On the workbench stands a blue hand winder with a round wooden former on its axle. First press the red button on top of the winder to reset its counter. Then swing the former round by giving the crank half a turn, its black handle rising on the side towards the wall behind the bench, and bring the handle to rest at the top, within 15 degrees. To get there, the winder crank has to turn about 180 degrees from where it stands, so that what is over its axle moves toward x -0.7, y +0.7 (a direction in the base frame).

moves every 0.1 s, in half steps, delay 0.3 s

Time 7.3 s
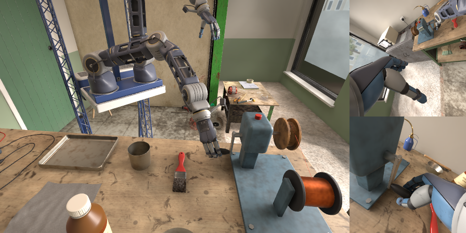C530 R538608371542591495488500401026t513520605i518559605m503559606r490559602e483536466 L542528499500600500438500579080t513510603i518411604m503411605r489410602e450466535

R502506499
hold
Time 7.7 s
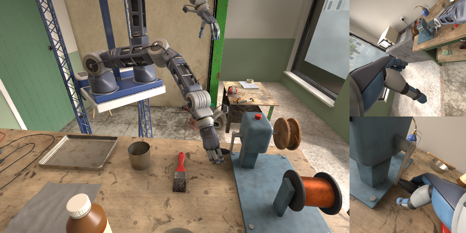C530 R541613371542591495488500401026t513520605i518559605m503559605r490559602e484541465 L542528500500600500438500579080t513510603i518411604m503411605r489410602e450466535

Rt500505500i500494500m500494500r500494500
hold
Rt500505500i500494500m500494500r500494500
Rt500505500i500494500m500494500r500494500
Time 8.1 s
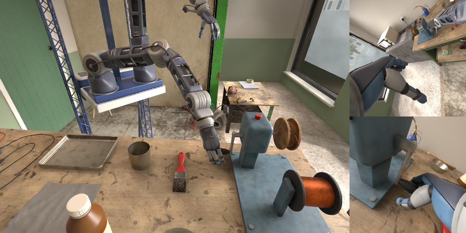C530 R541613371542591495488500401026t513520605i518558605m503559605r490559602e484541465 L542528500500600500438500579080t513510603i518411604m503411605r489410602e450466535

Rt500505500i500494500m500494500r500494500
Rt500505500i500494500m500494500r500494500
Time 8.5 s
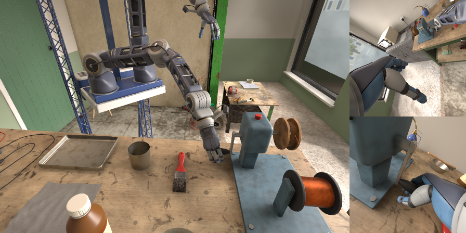C530 R541613371542591495488500401010t513527605i518550606m503550606r489550603e484541465 L542528500500600500438500579080t513510603i518411604m503411605r489410602e450466535

Rt500505500i500499499
Rt500505500
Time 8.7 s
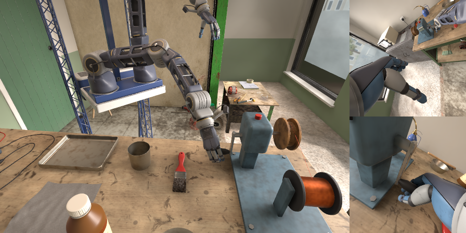C530 R541613371542591495488500401006t513529605i518548606m503547606r489547603e484541465 L542528500500600500438500579080t513510603i518411604m503411605r489410602e450466535

R498498496t500503499i500494499m500499499r500495499
R496496484t501508496i499491497m500498498
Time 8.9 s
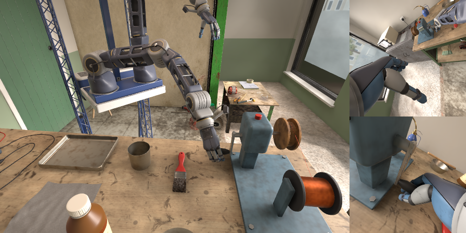C530 R541613371542591495488500401001t513532605i518548607m503544606r489544603e484541465 L542528499500600500438500579080t513510603i518411604m503411605r489410602e450466535

R493492465t502515492i499487495m500496497
R490482448t502520491i499489495m500496497
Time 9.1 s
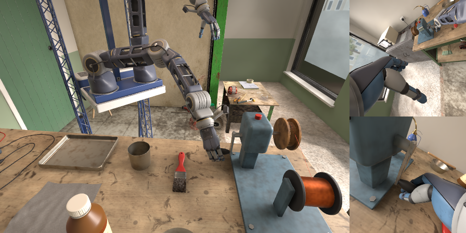C530 R541613371542591495488500401000t513535605i518547606m503542606r489542603e484541464 L542528500500600500438500579080t513510603i518411604m503411605r489410602e450466535

R487466434t503521491i499491496m500496498
R487446430
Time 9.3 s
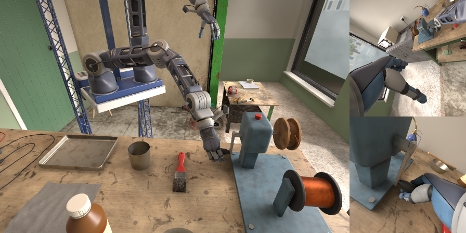C530 R541613369542591495488500401000t512533604i517542605m503541604r489539602e483542462 L542528500500600500438500579080t513510603i518411604m503411605r489410602e450466535

R488424439 L496498502
R490416456t504519492i500490495
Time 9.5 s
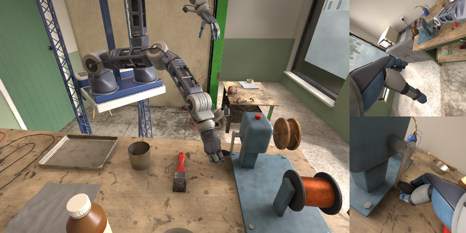C530 R540612364541591495488500401000t511533604i518539604m503540603r489538602e482545457 L543529500500600500438500579080t513510603i518411604m503411605r489410602e450466536

R495412478t504517493
R499410498i500486494
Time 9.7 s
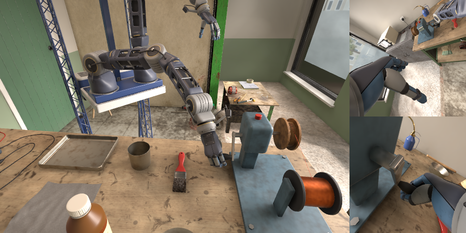C530 R539607357541591494488500401000t511535603i516541604m503540604r489538602e479544452 L543528499500600500438500579080t513510603i518411604m503411605r489410602e450466535

R503412519t503515493i500486494e500458521
R505418538t502515494i499485494
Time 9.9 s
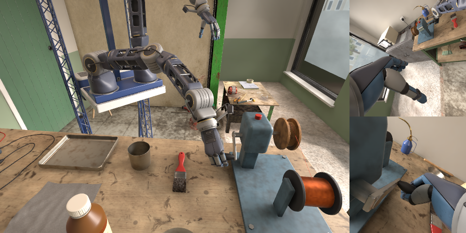C530 R539599353542591495487500401000t511536603i517543605m503540604r489538602e477541449 L542528499500600500438500579080t513510603i518411604m503411605r489410602e450466535

R509430554t503517492
R509448568
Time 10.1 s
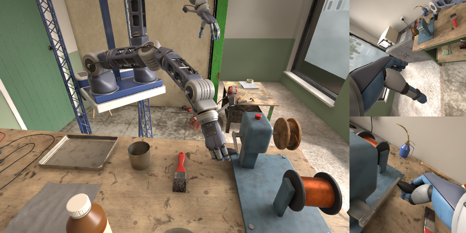C530 R538591352542591495487500401000t512536603i518547606m503540604r489538602e477537450 L542528499500600500438500579080t513510603i518411604m503411605r489410602e450466536

R511464571t502513494 L498498501
R511478562
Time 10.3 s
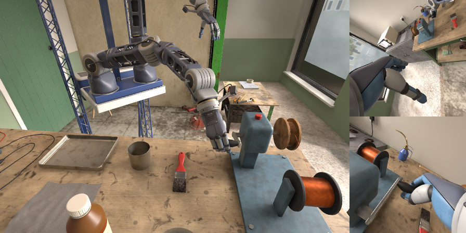C530 R539583355542591494487500401000t512538602i514553607m503540604r489538602e478531454 L542528499500600500438500579080t513510603i518411604m503411605r489410602e450466535

R507488546i501483494
R503494530t502511494
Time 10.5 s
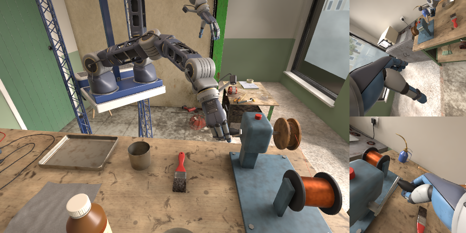C530 R539578362542591495488500401000t514543600i515550607m503538603r489538602e479526461 L542528500500600500438500579080t513510603i518411604m503411605r489410602e450466536

R502496517t502512494 L498498501
hold
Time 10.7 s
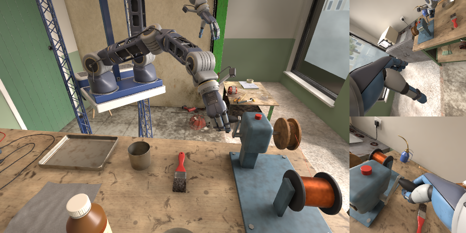C530 R540576368542591495488500401000t513542601i515547606m503538603r489538602e479524466 L542528500500600500438500579080t513510603i518411604m503411605r489410602e450466536

R499496503
hold
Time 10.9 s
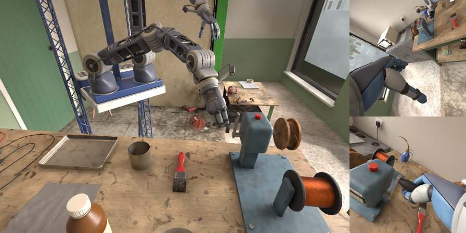C530 R541576370542591495488500401000t513542601i514548606m503538603r489538602e480524468 L542528499500600500438500579080t513510603i518411604m503411605r489410602e450466535

hold
hold
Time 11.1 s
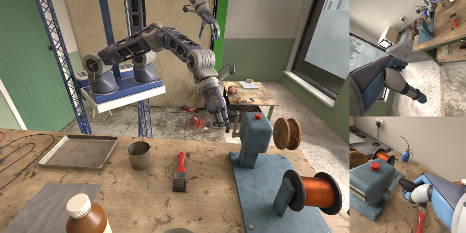C530 R541576370542591495488500401000t513542601i514548606m503538603r489538602e480524468 L542528499500600500438500579080t513510603i518411604m503411605r489410602e450466535

hold
R491496505t501506497i502491497
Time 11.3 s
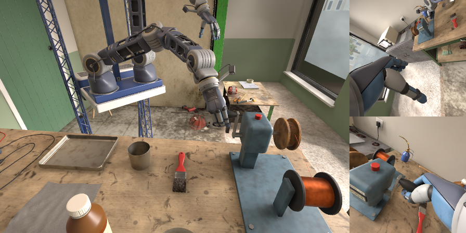C530 R541576370542591495488500401000t513542601i514548606m503538603r489538602e480524468 L542528499500600500438500579080t513510603i518411604m503411605r489410602e450466535

R480496506t500501500i500499500m500499500
R467492506t500498500i499502500m500502500r500502500
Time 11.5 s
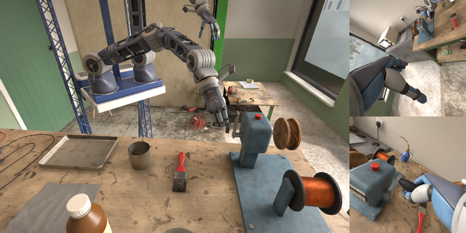C530 R541576370542591495488500401000t513542601i514548606m503538603r489538602e480524468 L542528499500600500438500579080t513510603i518411604m503411605r489410602e450466535

R454486507t499496500i498504499m499505500r500505500
R440476512t499487501i499511499m499512501r499518502
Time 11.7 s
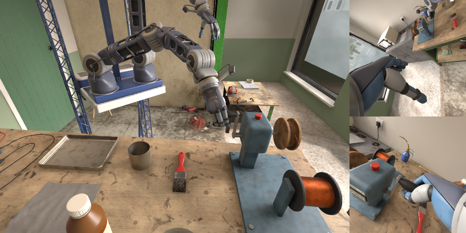C530 R540576371542591495488500401000t514542601i514548606m503538603r489538602e479522469 L543528499500600500438500579080t513510603i518411604m503411605r489410602e450466535

R432466516t499471503i501522499m498523503r499527501
R429454520t499461503i502526499m499534502r500530501e468436529
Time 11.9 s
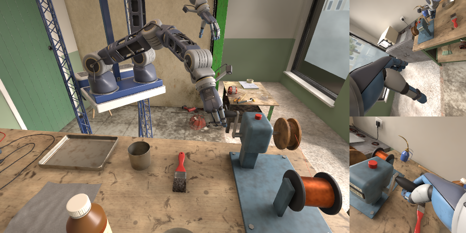C530 R537576372542591495488500401000t514540601i513550607m503538602r489539602e478518471 L543528500500600500438500579080t513510603i518411604m503411605r489410602e450466535

R435444523t500463502i503530498m500537503r501535499
R448440521i503520498m502526501
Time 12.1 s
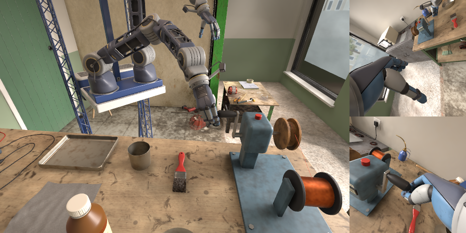C530 R530573373542591495488500401004t513534602i513556606m502545603r489549603e475511473 L542528500500600500438500579080t513510603i518411604m503411605r489410602e450466535

R460446519t500486498i503511498m502517499r501516498
R474458514
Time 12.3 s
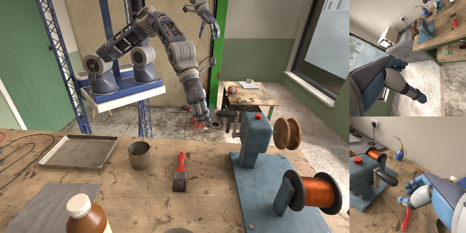C530 R522567375542591495488500401047t513510605i514573606m501566605r489568603e471504477 L542528500500600500438500579080t513510603i518411604m503411605r489410602e450466535

R483470511
R491484505r500501500
